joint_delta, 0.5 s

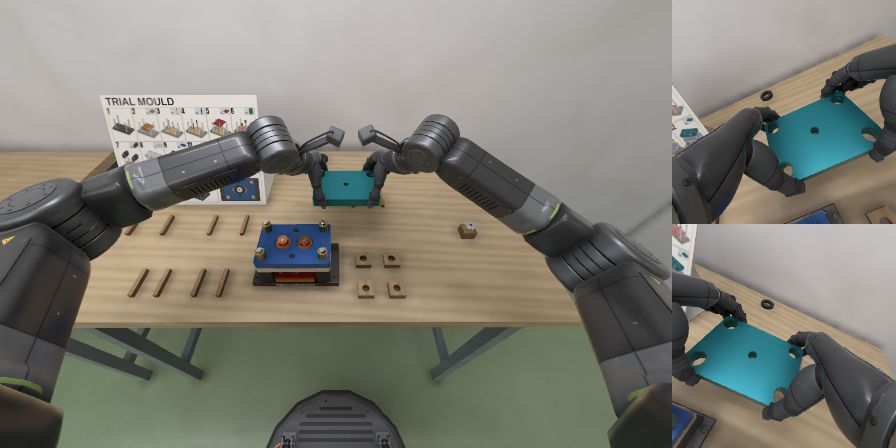R joints 70 33 -60 98 50 -75 62, 569 -82 131, 0 31 -95, 100 0 0, 96, tips 15 -7 123, 22 113 119, 5 113 121, -13 109 120, -27 105 101. L joints 85 30 -81 96 54 -67 76, 568 30 130, 1 -31 -95, -100 -1 -1, 96, tips 15 5 124, 21 -115 118, 4 -115 119, -13 -111 119, -28 -109 99. Torso joints 297. Base. Head 0 46. Camera 94 0 526, 67 0 -74, 0 -100 0

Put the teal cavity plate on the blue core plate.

R536433487662478339675494t501528502i498483505m500493501r502496501l499502498 L526687538744562437534494t501473502i500515505m500507502r501502501l500499500 T501 B500500500
